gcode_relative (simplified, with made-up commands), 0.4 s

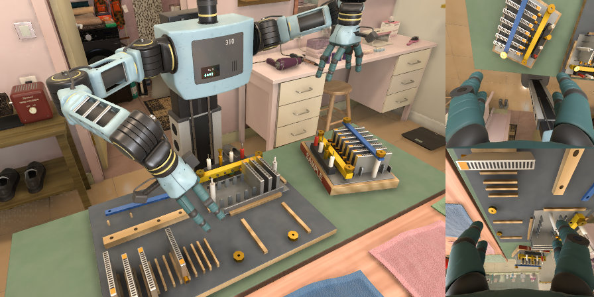R 530 -311 153, 4 46 -89, -99 10 1, 112, tips 18 -66 131, 19 65 131, -19 65 131, -19 -65 131. L 407 245 292, 0 0 -100, 0 -100 0, 112, tips 19 66 131, 19 -66 131, -19 -66 131, -19 66 131. Base. Camera 964 -510 607, -71 43 -56, 53 85 -3

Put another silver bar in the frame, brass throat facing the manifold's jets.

T1 G91 G1 X18.1 Y-43.7 Z-27.1 A-0.6 B-0.3 C-0.3 S111.7
T2 G91 G1 X0.1 Y-0.4 Z0.1
